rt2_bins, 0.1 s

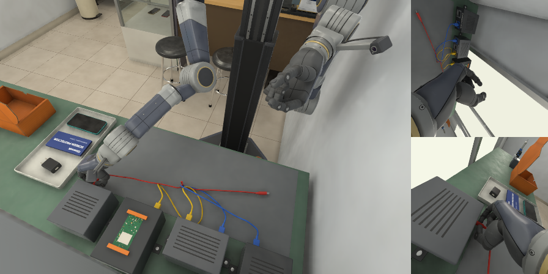R 602 -339 30, 22 1 -97, 7 -100 1, 0, tips 17 37 105, 19 56 108, 6 45 62, -10 43 56, -22 42 51. L 462 109 442, 78 -55 28, -41 -11 91, 8, tips 15 -30 124, 16 -64 125, 6 -44 74, -10 -41 66, -21 -40 59. Base. Camera 802 85 706, -59 -18 -78, -33 94 3

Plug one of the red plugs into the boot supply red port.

0 127 128 128 128 128 128 254 128 125 129 128 132 129 128 128 128 128 128 128 128 128 128 128 128 128 128 128 128 233 128 128 128 128 128 128 128 128 128 128 128 128 128 128 128 128 128 128
